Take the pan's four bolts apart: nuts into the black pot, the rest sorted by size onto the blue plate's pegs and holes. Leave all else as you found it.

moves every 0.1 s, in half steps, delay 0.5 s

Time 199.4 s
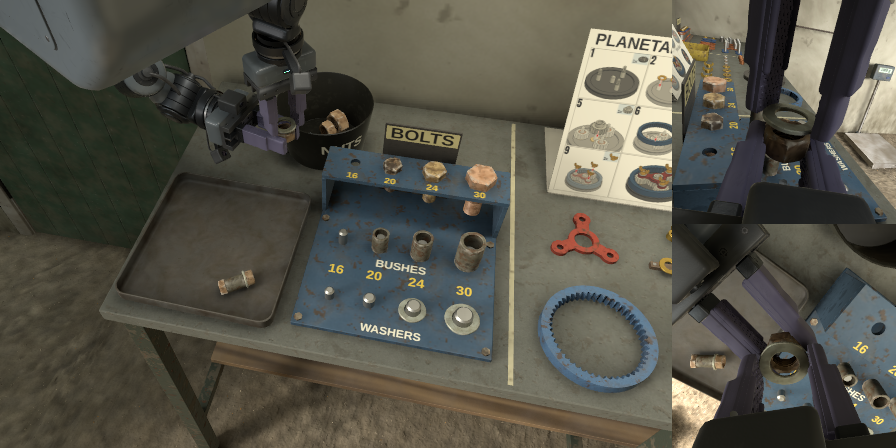C551 R482647418499600500584501555036e544550391 L485655417589500454454500411029e386581451

R562532408 L519510551494496547500
R560538411 L520512559492494559500
R559546412499500498500e554514433 L515514552492492563500
R556558415e547516431 L511516547492486565500
R551568425e542534414 L509516548494482564500
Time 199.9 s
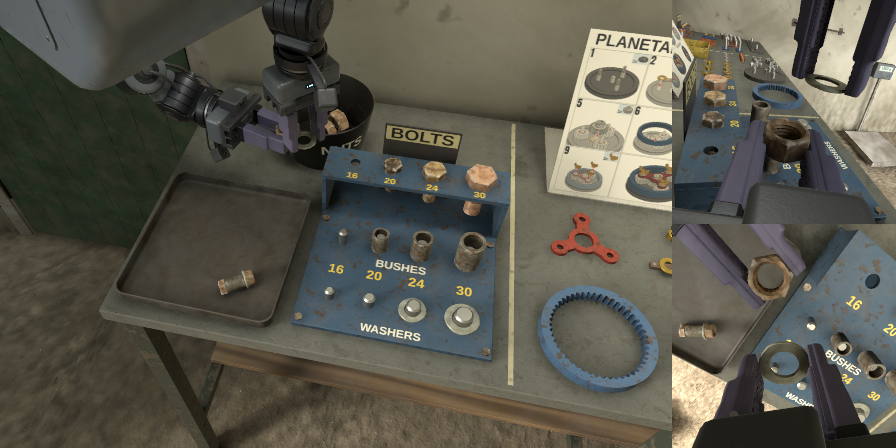C551 R492646404499600500584501555036e555548386 L485655418589503454454498411029e386580451

R544580434e532554398 L508516544495480562500
R537592445e515558403 L508516544497478561500
R526600462e496558420 L508516544501474559500
R517600477e481554445 L506514545503470559500
R508584488e477546468 L504516545505468560500
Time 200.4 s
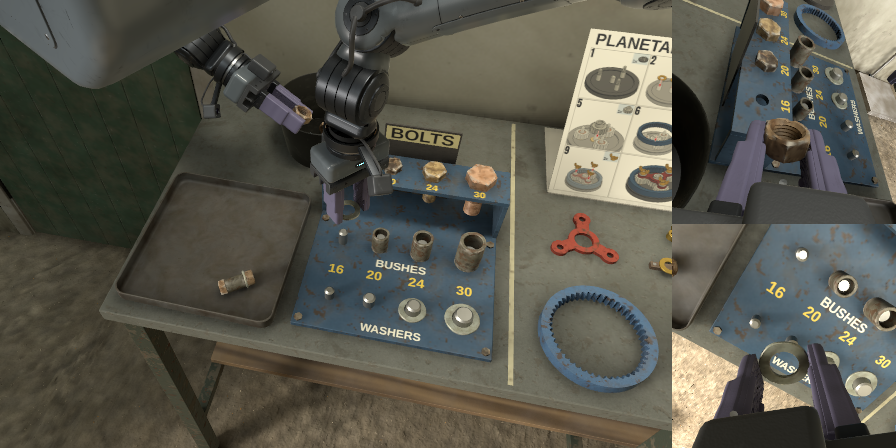C551 R508659380500600500584500555036e571553367 L490659433578548461473469409029e385568463

R503564497e477538472 L506514549509466557500
R503534501e486524480 L509514552512464555500
L507514553514464555500e612512507
L511514558516466547500e613510500
L510512556517470539500e602508493
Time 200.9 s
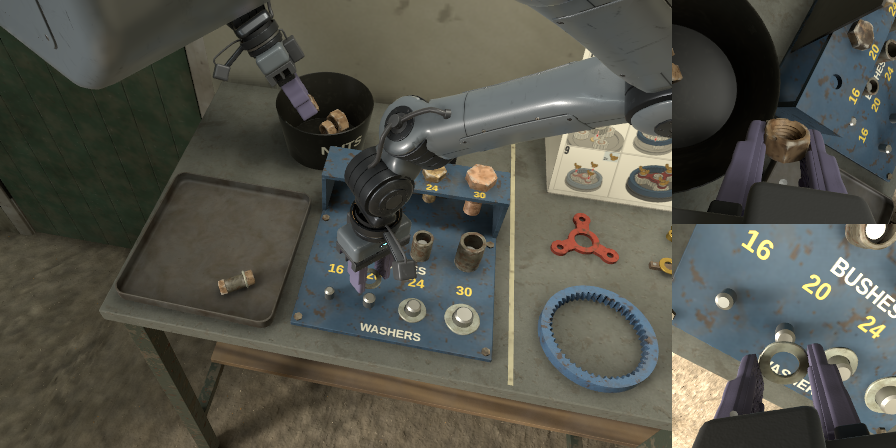C551 R516685368500600499584500555036e573568345 L491663445547585476517464408029e393564470

L505510530511482524500
L503504507
hold
R498500501
hold
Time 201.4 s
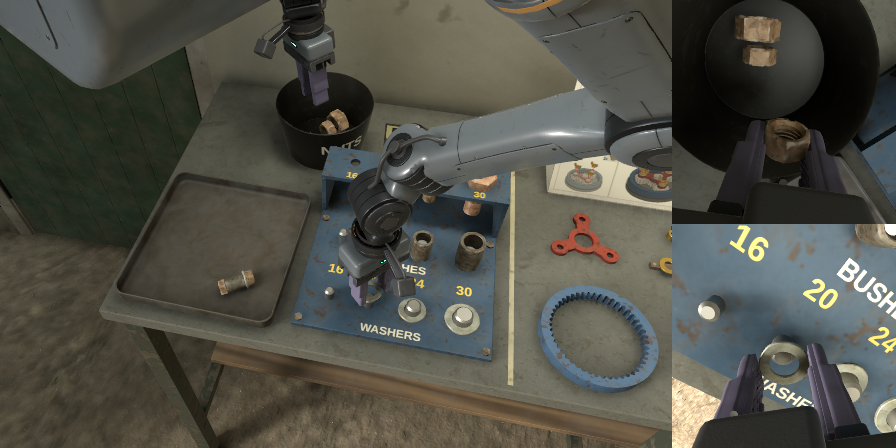C551 R517692369500600500584500555036e570573341 L494667460507600497557493418029e419567473

hold
L499502498
hold
L499500498
hold
hold
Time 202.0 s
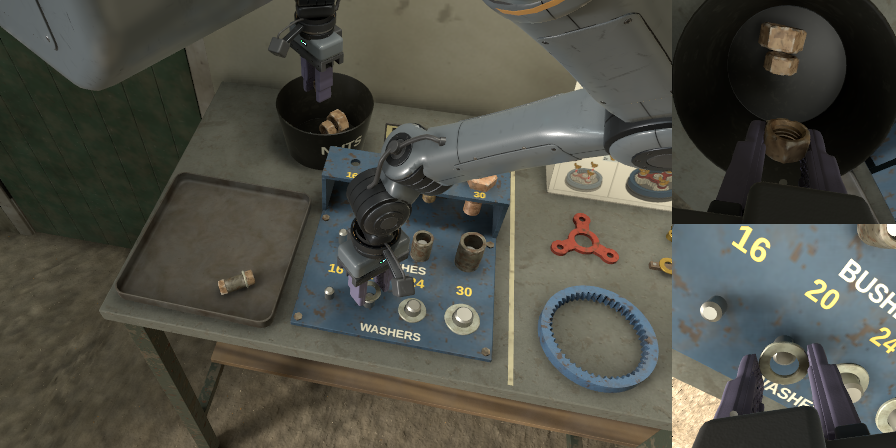C551 R516691368500600500584500555036e570574341 L494667462500600500561500421029e427568472

hold
R500510500 L501530502
R502520499 L501562504
R501522497 L500580500
R499520498 L501586502
R498524501 L499586503
R499526503 L500580500
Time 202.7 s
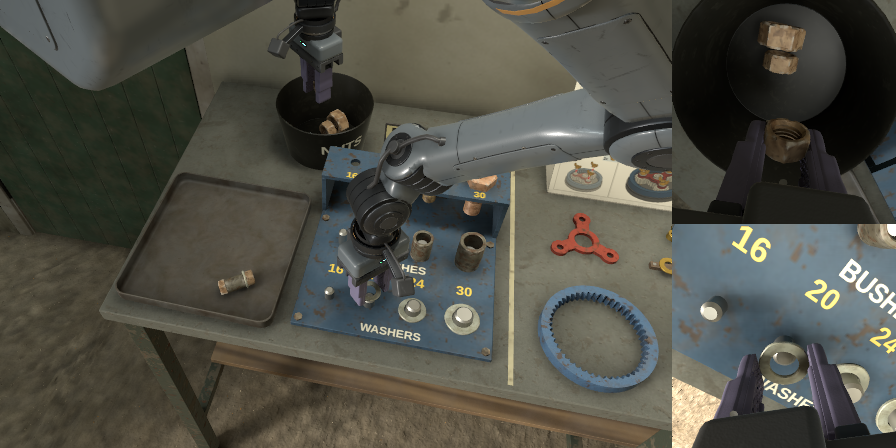C551 R516691369500600500584500555036e570574341 L494668462500600500561500421029e427568472

R499518503 L500564500
R499506503502500499512 L500546500502500499512
L499522503e515504490
hold
hold
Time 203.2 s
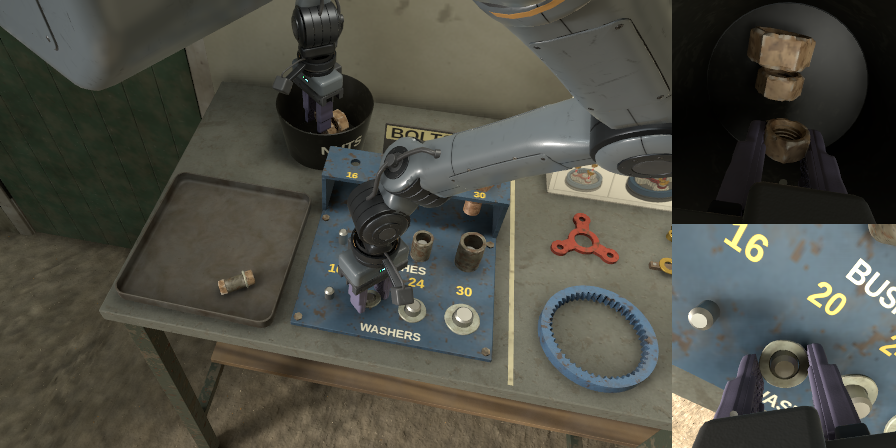C551 R516697368500600499584500555036e567576341 L494689462500600500561500421029e433576464

hold
hold
hold
L500500500
hold
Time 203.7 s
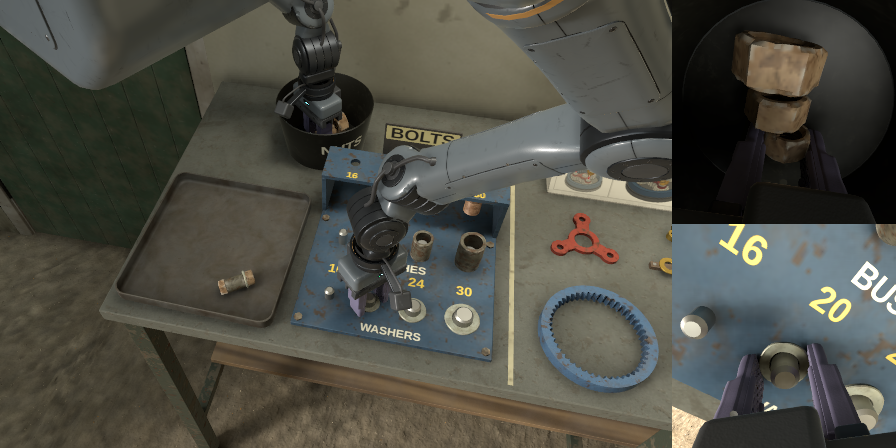C551 R516699368501600500584500555039e566577341 L494699463500600500561500421029e438579459

hold
R500466500e519482499 L500466500
R500428500500500500490e537466495 L500428500498500501504
R503400503e543456490 L501400504
R500386506e541454491 L500390500
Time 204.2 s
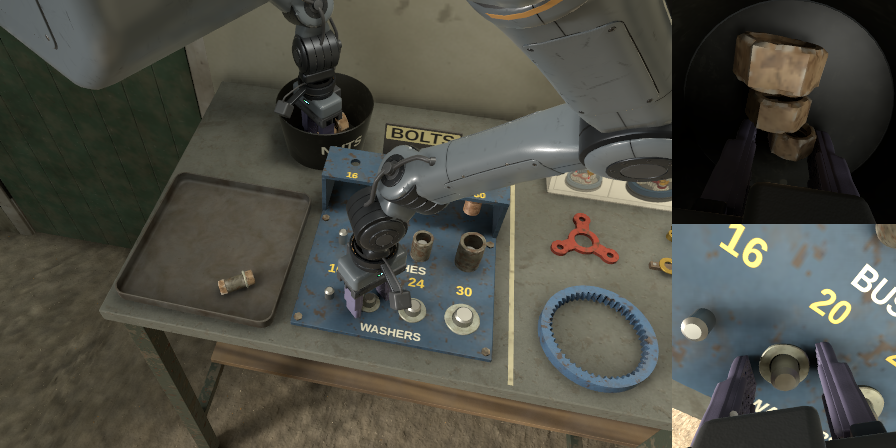C551 R516700368501600500584500555048e566577341 L494699463500600500561500421041e438579459

R500380511e536456499 L498400494500506500500
R498380518498500501500e528458513 L494422485500518500500
R497384527e518458532 L486452458500540500500
R498390539e510456550 L476476432501560502500
R494404553e505446575 L470494420501576502500
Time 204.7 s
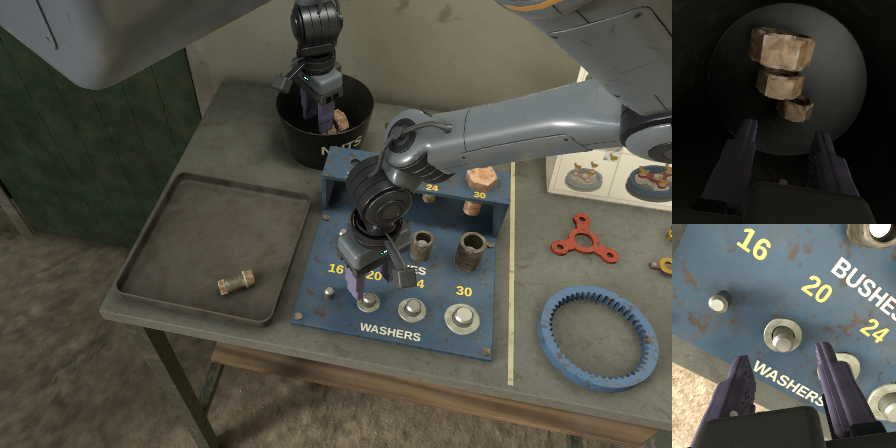C551 R516683369500600500584500555048e572571340 L494683462500600500561500421041e432575466

R495420566e498426597 L472502419500586500500
R494440579e487422601 L473506423500588500500
R492458586e476428595 L476506426500588500500
R490478598e468454578 L476504430502588499500
R489492607e462478564 L477502434502588499500
